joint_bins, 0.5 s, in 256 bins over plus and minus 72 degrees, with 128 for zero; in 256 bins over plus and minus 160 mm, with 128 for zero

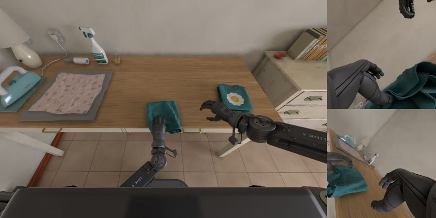R joints 45 85 -79 134 -23 -12 91, 420 -194 952, 40 34 -85, 65 55 53, 40, tips 13 13 105, 18 66 105, 4 66 106, -11 67 102, -24 68 92. L joints -10 9 -47 101 -102 -47 103, 434 4 852, 86 -5 -50, -51 -4 -86, 49, tips 13 -7 105, 18 -68 105, 4 -69 105, -11 -69 102, -23 -71 92. Torso joints 742. Base. Head 0 54. Camera 124 -2 1403, 58 0 -81, 0 -100 0

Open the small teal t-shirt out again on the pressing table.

128 128 128 128 128 128 128 126 128 128 128 128 128 128 128 128 128 128 128 128 128 128 128 128 128 128 132 146 129 113 102 128 123 128 128 134 128 128 134 128 128 134 128 128 133 128 128 128 128 128 128 128
